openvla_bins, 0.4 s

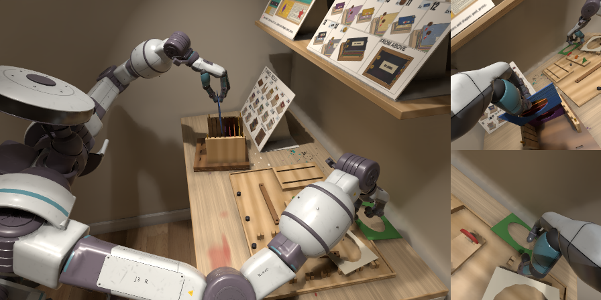R 429 217 923, -5 85 53, 94 -13 31, 19, tips 24 31 134, 25 86 135, 9 54 93. L -28 -211 1185, 18 85 50, -98 16 8, 0, tips 21 -47 152, 30 -66 154, 6 -64 154. Base. Camera 746, -5 -84 -54

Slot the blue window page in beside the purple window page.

131 131 126 130 130 133 41 128 128 128 128 128 128 128 128 128 128 128 127 128 128 128 0 128 128 128 128 128 128 128 128 128 128 128 128
